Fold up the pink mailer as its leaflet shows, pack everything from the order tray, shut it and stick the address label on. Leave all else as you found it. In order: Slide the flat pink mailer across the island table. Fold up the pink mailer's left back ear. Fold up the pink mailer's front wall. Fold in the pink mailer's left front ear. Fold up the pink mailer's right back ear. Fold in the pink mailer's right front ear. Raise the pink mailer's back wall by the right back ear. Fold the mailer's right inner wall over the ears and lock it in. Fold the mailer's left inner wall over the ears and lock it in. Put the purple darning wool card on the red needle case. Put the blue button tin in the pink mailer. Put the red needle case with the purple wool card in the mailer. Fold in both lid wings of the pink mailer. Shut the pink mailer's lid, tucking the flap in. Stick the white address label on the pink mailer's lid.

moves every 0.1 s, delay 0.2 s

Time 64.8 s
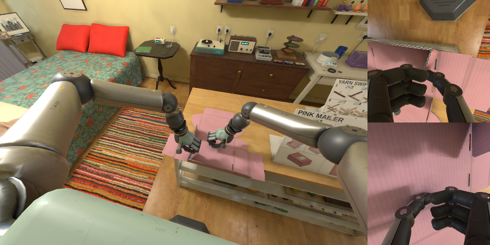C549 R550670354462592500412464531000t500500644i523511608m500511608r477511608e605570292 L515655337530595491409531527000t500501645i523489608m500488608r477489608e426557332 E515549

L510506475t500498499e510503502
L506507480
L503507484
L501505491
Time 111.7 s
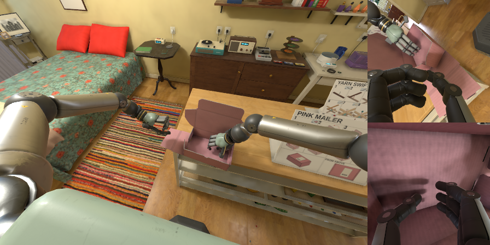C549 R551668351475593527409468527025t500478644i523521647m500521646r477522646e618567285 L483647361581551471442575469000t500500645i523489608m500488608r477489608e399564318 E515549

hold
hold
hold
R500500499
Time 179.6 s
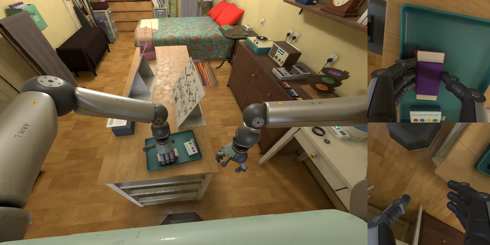C551 R560652314500600500429500571069t500456645i523542647m500543647r477542647e625550302 L482667332500600499467500595044t500532645i523470647m500470647r477469647e425552314 E495550

L499501499i500499500m500499500r500499500
Lt500501500i500499500m500499500r500499500
Lt500503500i500497500m500497500r500497500
Lt500507500i500493500m500494500r500494500
Lt500510500i500491500m500491500r500491500
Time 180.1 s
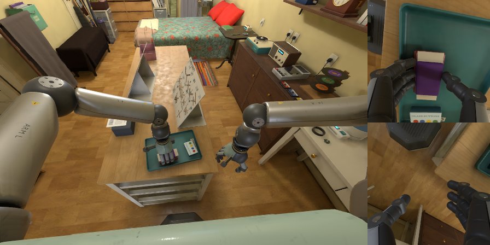C551 R560652314500600500429500571069t500456645i523542647m500543647r477542647e625550302 L482667332500600500467500595048t500534645i523468647m500468647r477468647e425552314 E495550

Lt500510500i500490500m500490500r500490500
Lr500493500
hold
Lr500499500
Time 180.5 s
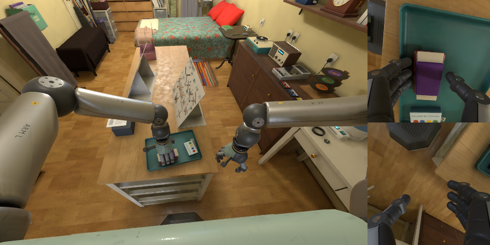C551 R560652314500600500429500571069t500456645i523542647m500543647r477542647e625550302 L482667332500600500467500595066t500543645i523459647m500459647r477458647e425552314 E495550

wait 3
L504502502
L508504504
L506508502
L502511501
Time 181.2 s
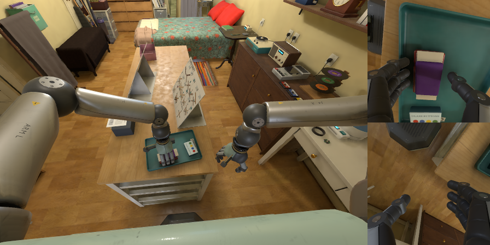C551 R560652314500600500429500571069t500456645i523542647m500543647r477542647e625550302 L483667333500600500467500595071t500545645i523456647m500456647r477456647e426553314 E495550

hold
L499503499
Lt500498500i500501500m500501500r500502500
Lt500495500i500505500m500505500r500505500
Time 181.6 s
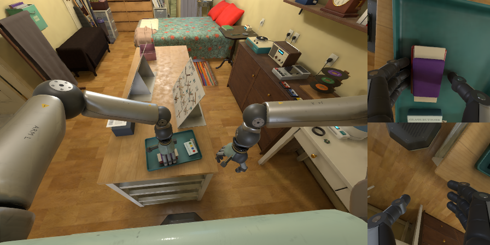C551 R560652314500600500429500571069t500456645i523542647m500543647r477542647e625550302 L484670333500600499468500595071t500545645i523456647m500456647r477456647e428555314 E495550

L499501499501500500500
Lt500495500i500505500m500505500r500505500
Lt500495500i500505500m500505500r500505500
Lt500495500i500505500m500505500r500505500
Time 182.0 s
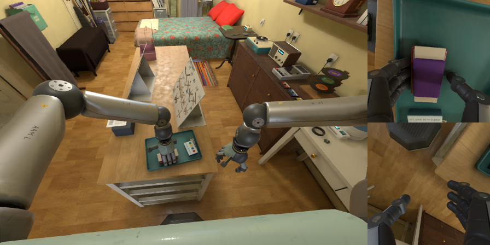C551 R560652314500600500429500571069t500456645i523542647m500543647r477542647e624550302 L484670333500600500468500595066t500542645i523459647m500459647r477459647e427555314 E495550

Lt500495500i500505500m500505500r500505500
Lt500495500i500505500m500505500r500505500
Lt500500499i500505500m500505500r500505500
Lt500499500i500501500m500501500r500501500
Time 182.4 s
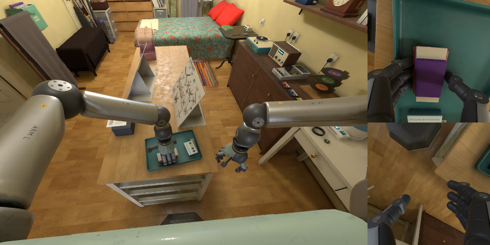C551 R560652314500600500429500571069t500456645i523542647m500543647r477542647e624550302 L484670333500600500467500595056t500537645i523464647m500463647r477463647e427555314 E495550

Lt500493499i500502500m500502500r500502500
Lt500487498i500504499m500504499r500504499
Lt500484497i500506499m500506499r500506499
Lt500486497i500507498r500507499
Lt500486497i500509498m500508499r500508499
hold
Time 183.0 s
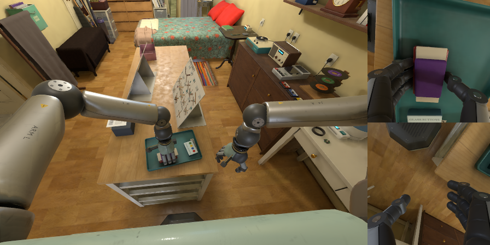C551 R560652314500600500429500571069t500456645i523542647m500543647r477542647e625550302 L484670333500600500467500595053t500535645i523465647m500465647r477464647e427555314 E495550

hold
L500489499i500508499
L500476499
L500463499
R497500500500501500500t500498500i500502500m500502500r500502500 L499455498
R482500510500504500500t500495500i500505500m500505500r500505500 L493459495500497500500
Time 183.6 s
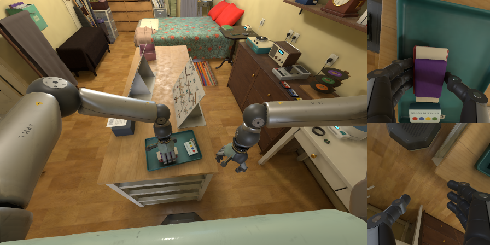C551 R560652314500600500429500571069t500456645i523542647m500543647r477542647e625550302 L484663333500600500468500595052t500535645i523465647m500465647r477465647e425549314 E495550

R466500521500508500500t500492500i500509500m500508500r500509500 L488469491500493500500
R459500525500510500500t500489500i500511500m500511500r500511500 L485483490499486500500e484488494
R459499525500510500500t500488500i500512500m500512500r500512500 L485491490499480500500
R459499525500510500500 L484495488500478500500
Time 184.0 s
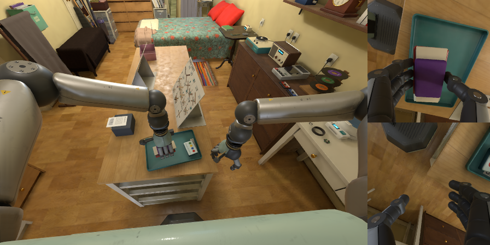C550 R552652319500600500434500575077t500452645i523547647m500547647r477547647e617551308 L482648332500600501463499593052t500535645i523465647m500465647r477465647e419542312 E495550

R460500524501510500500 L483497487500478500500
R460500524501510500500e458501519 L482499486500478500500
R460499525500510500500e458500516 L480500485500478500500
R460499525500510500500e458502513 L480499485500478500500
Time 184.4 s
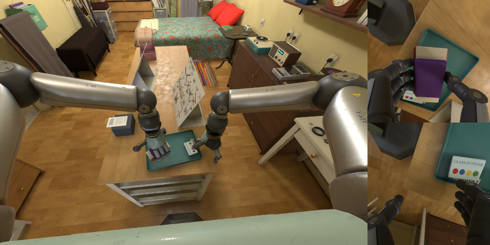C551 R534652331500600500447500585098t500442645i523558647m500558647r477558647e600552318 L475645327500600500435500576052t500535645i523465647m500465647r477465647e412541309 E495550

R463500522501510500500e461503510 L481499486500478500500
R477500513t500499500 L481500486500478500500
R493500504 L481499486500478500500
R501500500500500501500 L481498485500478500500
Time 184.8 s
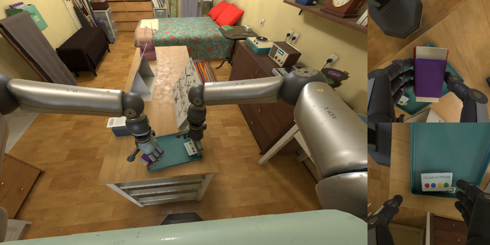C551 R517652342500600500460501592100t500441645i523558647m500558647r477558647e582553324 L466645321500600500413500550052t500535645i523465647m500465647r477465647e402542304 E495550

L481499485500478500500
L480499486500478500500e482499485
L481499486500479500500e483499485
L481499486500478500500e483500484
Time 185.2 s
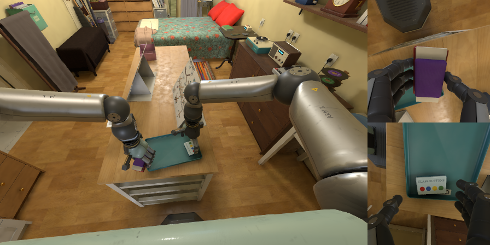C551 R515651343500600500462500592100t500440645i523558647m500558647r477558647e580553325 L457644315500600500402500518052t500535645i523465647m500465647r477465647e393543298 E495550

L480500485500478500500
L480499486500478500500
L481499485500478500500
L481499486500478501500
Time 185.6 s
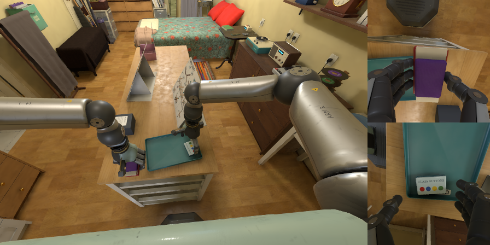C551 R515651343500600500461500592100t500440645i523558647m500558647r477558647e580553325 L449643309500600500401500485052t500535645i523465647m500465647r477465647e384543290 E495550

L482500487500479501500
L489500491500487500500
hold
R500501499
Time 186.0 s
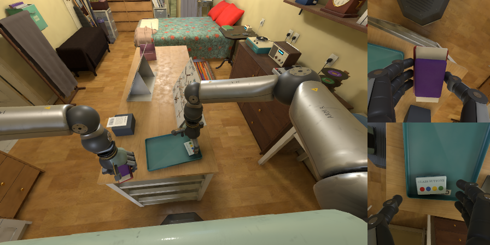C551 R515651343500600500461500592100t500440645i523558647m500558647r477558647e580553325 L440642304500600500412500453052t500535645i523465647m500465647r477465647e377544281 E495550

hold
hold
hold
L501500499
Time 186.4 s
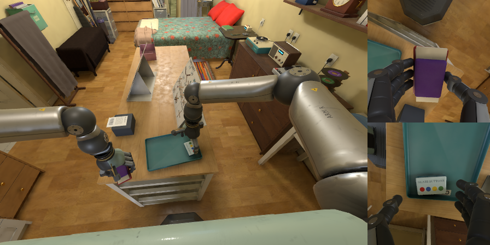C551 R515651343500600500461500592100t500440645i523558647m500558647r477558647e580553325 L439642303500600500413500450052t500535645i523465647m500465647r477465647e376544280 E495550

hold
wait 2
R501518504500502500500t500501500
R502535508500503500500t500505500i500498500m500498500r500498500
R502538506t500501500i500499500m500499500r500499500
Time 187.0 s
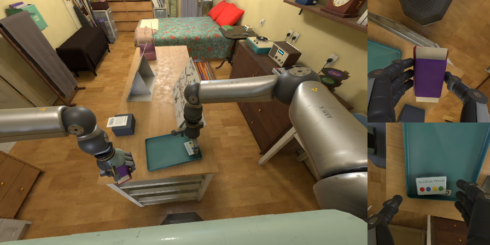C551 R515652344500600500462500592100t500440645i523558647m500558647r477558647e580553325 L439642303500600500413500450052t500535645i523465647m500465647r477465647e376544280 E495550

R501532504501501500500t500503500m500499500
R500525500t500507501i500497501m500496501r500497501
R500518499t500500501i500499500m500499500r500499500
R500510500t500498500
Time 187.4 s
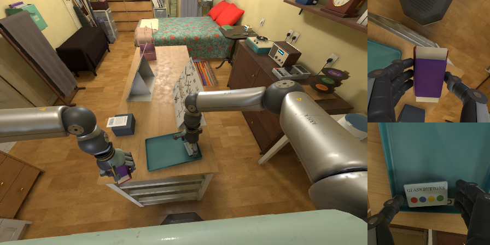C551 R516667346500600500464501593097t500443645i523557647m500557647r477557647e577562324 L439642303500600500413500450052t500535645i523465647m500465647r477465647e376544280 E495550

Rt500496499i500501499
hold
Rt500501500i500499500m500499500r500499500
Rt500505500i500495500m500495500r500496500
Rt500506500
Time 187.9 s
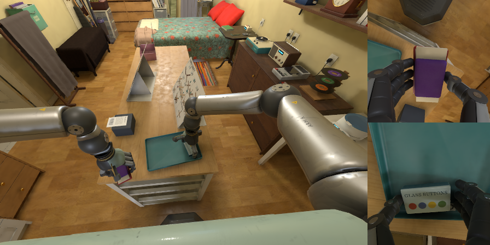C551 R516671347500600501464499593097t500442645i523557647m500556647r477556647e576565324 L439642303500600500413500450052t500535645i523465647m500465647r477465647e376544280 E495550

Ri500495500m500495500r500495500
Ri500495500m500495500r500495500
Ri500495500m500495500r500495500 L501500499
Rt500502500i500495500m500495500r500494500
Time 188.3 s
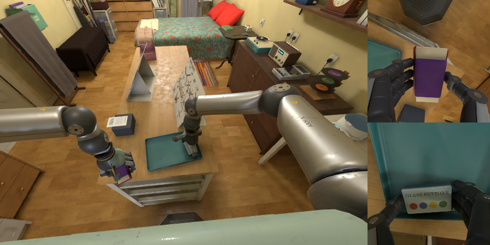C551 R515671347500600501464499593088t500447645i523552647m500553646r477553646e576565324 L439642303500600500413500450052t500535645i523465647m500465647r477465647e376544280 E495550

Rt500503500i500495500m500495500r500494500
Rt500503500i500495500m500494500r500494500
Rt500499500i500499500r500494500
Rt500501500m500499500r500499500
Rt500507500i500497500m500498500r500498500
Rt500513500i500494500m500495500r500495500
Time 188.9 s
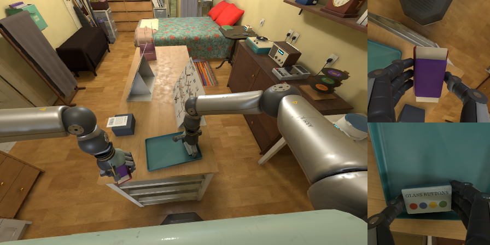C551 R515671347500600501464499593082t500447645i523547646m500547646r477548646e576565324 L439642303500600500413500450052t500535645i523465647m500465647r477465647e376544280 E495550

Rt500516500i500492500m500493500r500493500
Rt500514500
Rt500515499i500490500m500491500r500491500
hold
Rr500490500
hold
R501499498
R501489498
R501476499
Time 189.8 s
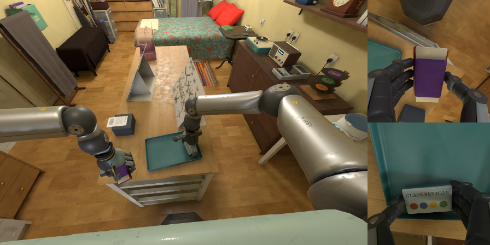C551 R516671347500600501464499593080t500449645i523547646m500547646r477548646e576565324 L439642303500600500413500450052t500535645i523465647m500465647r477465647e376544280 E495550

R501462499
R502454498e507471503
R509459495500499500500e512463501
R519469490500498500500e516462496
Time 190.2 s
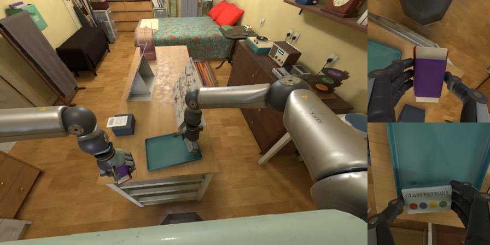C551 R516658346500600500464500593080t500449645i523546646m500547646r477547646e579559324 L439642303500600500413500450052t500535645i523465647m500465647r477465647e376544280 E495550

R530483485500497500500e528475493
R540495479499495500500e536489489
R545501477499495500500
R547505476500495500500
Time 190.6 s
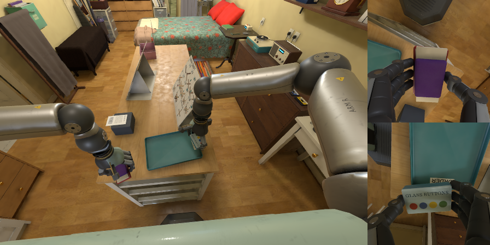C551 R526645341500600501461499592080t500449645i523546646m500547646r477547646e588544323 L439640303500600500413500450052t500535645i523465647m500465647r477465647e376544280 E495550

R546503476500495500500
R547503475500494500500
R547504475500494499500
R547504475500495499500e540500469
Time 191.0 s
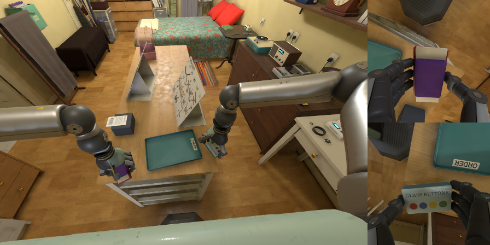C551 R546646331500600500454500589080t500449645i523546646m500547646r477547646e607543315 L439641303500600500413500450052t500535645i523465647m500465647r477465647e376544280 E495550

R546504476500495500500e539498465
R546503476500495500500e540506459
R546503475500495500500
R547504475500495500500
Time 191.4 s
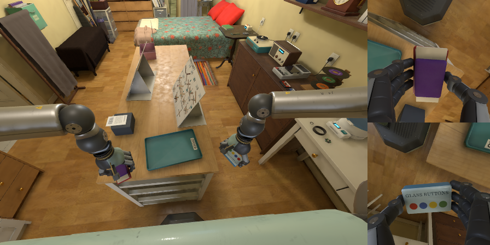C551 R566647320500600500446499584080t500449645i523546646m500547646r477547646e626543301 L439640303500600500413500450052t500535645i523465647m500465647r477465647e376543280 E495550

R546504476500495499500
R547504475499494499500
R546503475499494500500
R547503475500495500500
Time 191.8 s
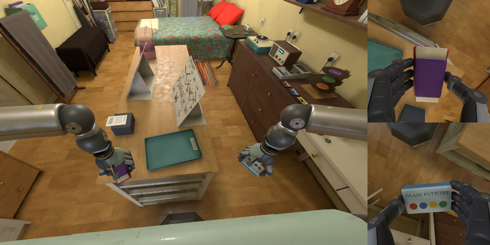C550 R586648310500600500440500580080t500449645i523546646m500547646r477547646e642547278 L439640303500600500413500450052t500535645i523465647m500465647r477465647e376543280 E495550

R546504475500495499500
R546504474500495499500
R546504475500495500500e503503445
R542503477500495500500e500496453
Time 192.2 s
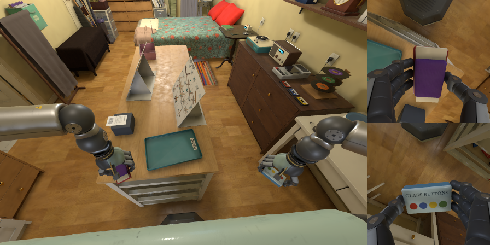C550 R607650299500600500433500575080t500449645i523546646m500547646r477547646e650552251 L439640303500600500413500450052t500535645i523465647m500465647r477465647e375543280 E495550

R527502485e499496473
R508500495e499500493
R500500500e500500501
hold
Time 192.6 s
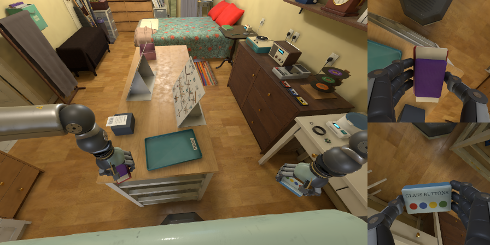C550 R621651292500600500430500571080t500449645i523546646m500547646r477547646e651552232 L439640303500600500413500450052t500535645i523465647m500465647r477465647e375543281 E495550

hold
hold
hold
R499501499
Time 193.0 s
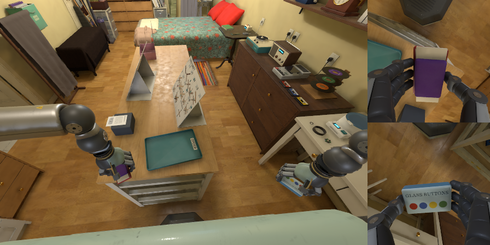C550 R621651292500600499430500571080t500449645i523546646m500547646r477547646e651552231 L439640303500600500413500450052t500535645i523465647m500465647r477465647e376543280 E495550

R498501500
hold
hold
hold
B500502499
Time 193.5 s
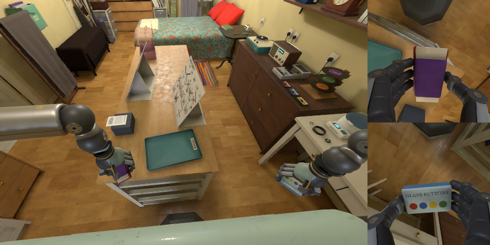C550 R621651292500600499430500571080t500449645i523546646m500547646r477547646e651552232 L439640303500600500413500450052t500535645i523465647m500465647r477465647e376543280 E495550

B499506496
B497512492
B495519488
R498499498501499500500 B494525484
R498499498 B493531481
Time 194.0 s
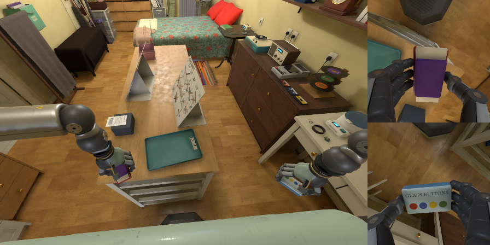C551 R621651292500600499430500571080t500449645i523546646m500547646r477547646e650552232 L439640303500600500413500450052t500535645i523465647m500465647r477465647e375543280 E495550

B492537477
B491543473
B490548469
B488552467
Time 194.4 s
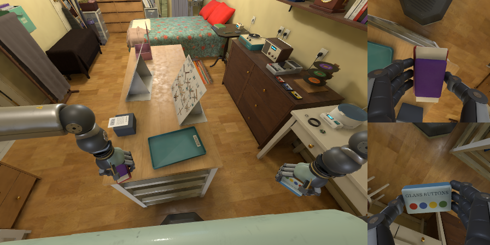C551 R621651292500600500429500570080t500449645i523546646m500547646r477547646e650552231 L439640303500600500413500450052t500535645i523465647m500465647r477465647e375543280 E495550

B488556464
B488559463
B487562460
B486565458
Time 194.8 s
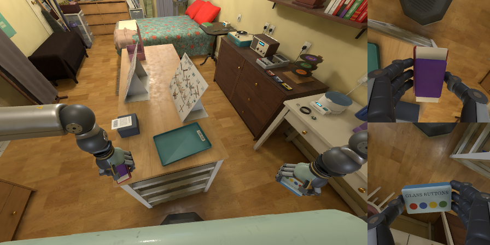C550 R621651292500600500429500570080t500449645i523546646m500547646r477547646e651552231 L439640303500600500413500450052t500535645i523465647m500465647r477465647e375543280 E495550

B486567457
B486569457
B486570456
B486571455
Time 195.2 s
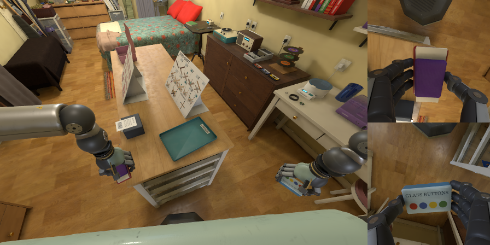C550 R621651292500600500429500570080t500449645i523546646m500547646r477547646e647552228 L439640303500600500413500450052t500535645i523465647m500465647r477465647e373543281 E495550

B486570454
B486569455
B487567458
B487566459
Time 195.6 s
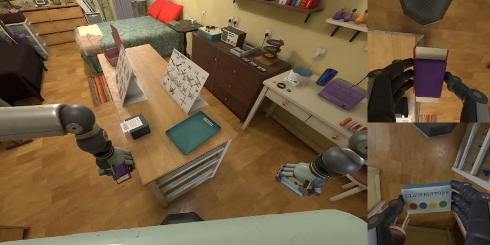C550 R621651292500600500429500570080t500449645i523546646m500547646r477547646e651552231 L439640303500600500413500450052t500535645i523465647m500465647r477465647e376543280 E495550

B487564459
B487559462
B488555465
B489552467
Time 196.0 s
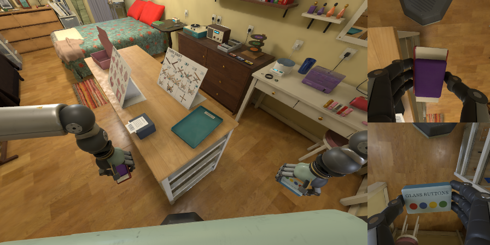C550 R621651292500600500429500570080t500449645i523546646m500547646r477547646e651552231 L439640303500600500413500450052t500535645i523465647m500465647r477465647e376543280 E495550

B490547470
B491542473
B492536477
B493530480
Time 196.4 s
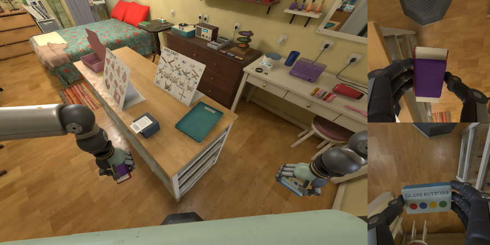C550 R621651292500600500429500570080t500449645i523546646m500547646r477547646e651552231 L439640303500600500413500450052t500535645i523465647m500465647r477465647e376543280 E495550

B494525484
B496518488
B497512492
B498506496
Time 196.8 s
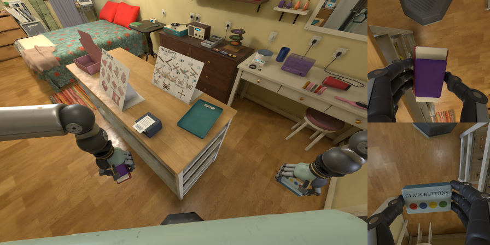C550 R621651292500600500429500571080t500449645i523546646m500547646r477547646e651552231 L439640303500600500413500450052t500535645i523465647m500465647r477465647e376543280 E495550

B500506497
B501512492
B502524484
B502535477
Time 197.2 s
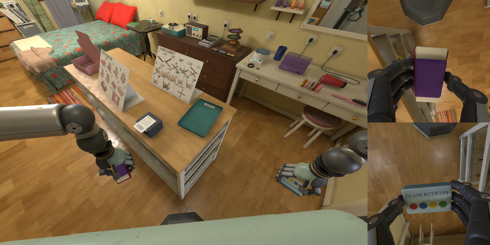C550 R621651292500600500429500570080t500449645i523546646m500547646r477547646e650552231 L439640303500600500413500450052t500535645i523465647m500465647r477465647e375543280 E495550

B503545471
B504553465
B505559461
B505562458
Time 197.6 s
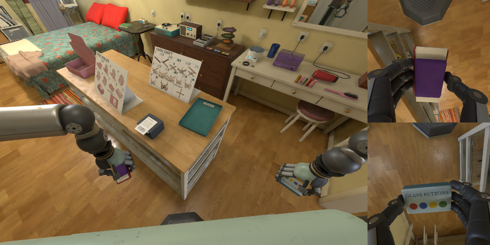C550 R620651292500600500429500570080t500449645i523546646m500547646r477547646e650552231 L439640303500600500413500450052t500535645i523465647m500465647r477465647e375543280 E495550

B505564457
Lt500487498m500508498r500509498 B506564457
B506562458
B505558461
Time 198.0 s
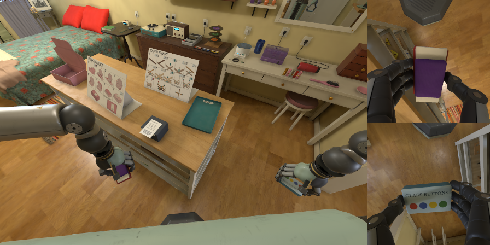C550 R621651292500600500429500570080t500449645i523546646m500547646r477547646e651552231 L439640303500600500413500450052t500535645i523465647m500465647r477465647e376543280 E495550

B504553465
B503543471
B502534477
B501523484
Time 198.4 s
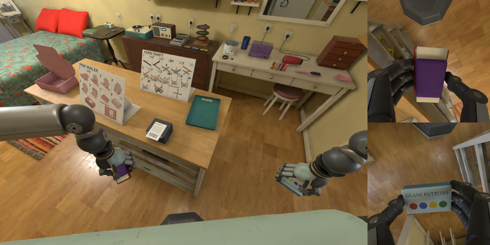C550 R621651292500600500429500570080t500449645i523546646m500547646r477547646e651552231 L440640303500600500413500450052t500536645i523466647m500466646r477466646e376543280 E495550

B501512491
B501504497
B501503500
B501507499
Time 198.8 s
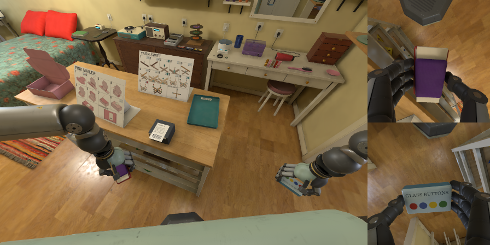C550 R621651292500600500429500571080t500449645i523546646m500547646r477547646e652552231 L440640303500600500413500450052t500536645i523466647m500466646r477466646e376543280 E495550

Li500506499r500507499 B502512498
B503516497
B504519497
B505522496
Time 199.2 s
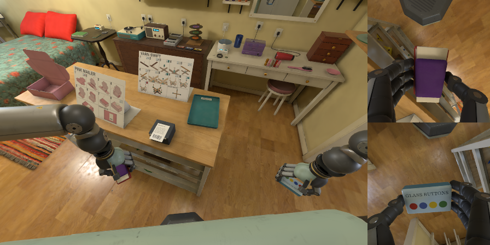C550 R621651292499600500429500570080t500449645i523546646m500547646r477547646e650552231 L439640303500600500413500450052t500536645i523466647m500466646r477466646e375543280 E495550

B506526495
B507529494
B508533494
B508536494
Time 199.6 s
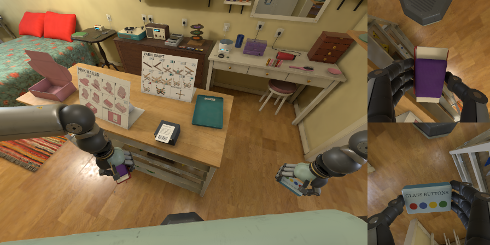C550 R621651292500600500429500570080t500449645i523546646m500547646r477547646e650552231 L439640303500600500413500450052t500536645i523466647m500466646r477465646e375543280 E495550

B509539493
B510542492
B510546491
B511548491
